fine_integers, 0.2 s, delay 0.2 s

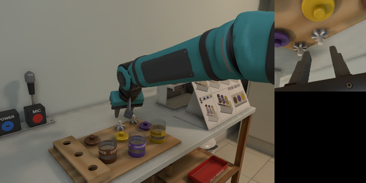R 573 -283 916, 46 -36 -81, 61 79 0, 36. Camera 114 316 1249, 52 -79 -31, -83 -56 2
57291,-28316,91630,8206,24040,-2624,3624

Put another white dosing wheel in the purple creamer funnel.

59969,-30343,87582,8211,24045,-2622,3624
